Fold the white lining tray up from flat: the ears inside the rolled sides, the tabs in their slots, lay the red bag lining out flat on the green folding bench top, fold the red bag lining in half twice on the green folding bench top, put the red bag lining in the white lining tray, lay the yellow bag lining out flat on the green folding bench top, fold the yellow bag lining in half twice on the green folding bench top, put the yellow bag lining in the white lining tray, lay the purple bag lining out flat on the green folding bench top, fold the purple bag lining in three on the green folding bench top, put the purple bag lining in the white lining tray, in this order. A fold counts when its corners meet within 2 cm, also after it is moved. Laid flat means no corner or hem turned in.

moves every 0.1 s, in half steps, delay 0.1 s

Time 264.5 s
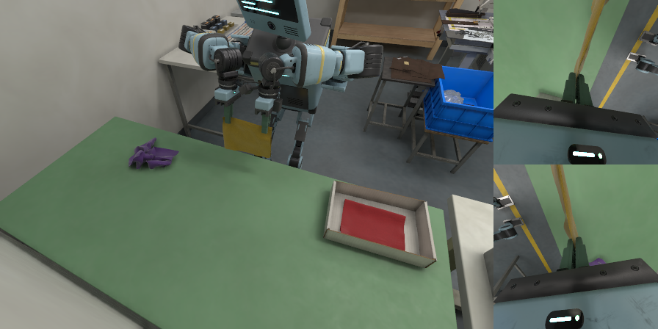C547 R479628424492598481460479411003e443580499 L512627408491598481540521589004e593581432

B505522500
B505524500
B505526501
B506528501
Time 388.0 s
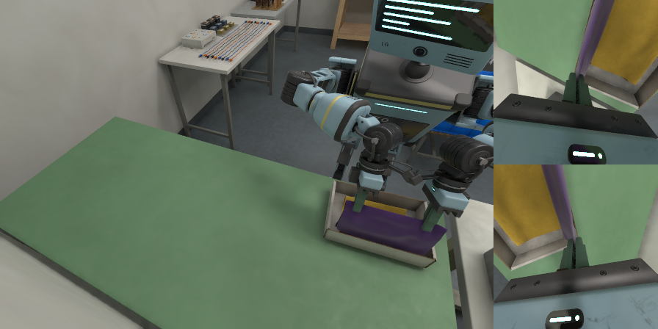C547 R573646338487593465469463412003e538594421 L613645323487593465531537587003e696588353

R518542551496500501500 L518540551496500501500
R518544554497500503500 L518542554496500501500
R518548551497500503500 L520548553
R517550550496500501500 L518552551497500500500
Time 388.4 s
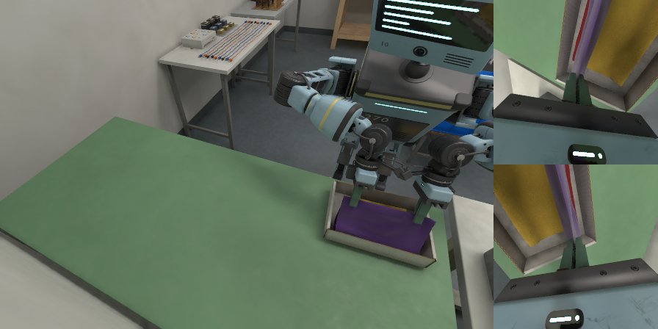C547 R577655349486591462470459414003e532596425 L616654334487591462531541586003e699589352

R517550550496500501500 L517550550496500501500
R517550550496500501500 L518550551494500503500e499504499
R517548544496500501500e491510505 L517548547494500503500
R516548540496500501517 L516546543496500501517
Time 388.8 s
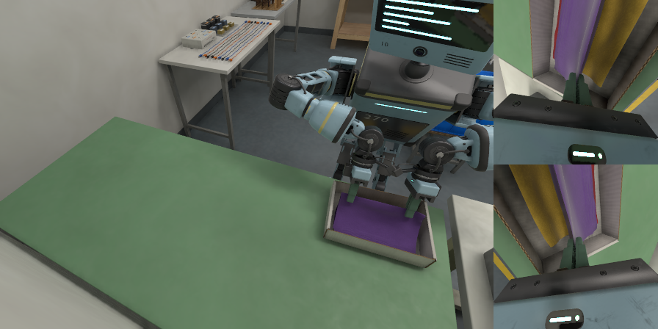C547 R581667361485590458470456415003e528601428 L621666346485589458530545584003e699591351

R510538531 L512540530
R506530521 L508530520
R504518510 L503518511
R503508506503500500500 L501508507503500500500
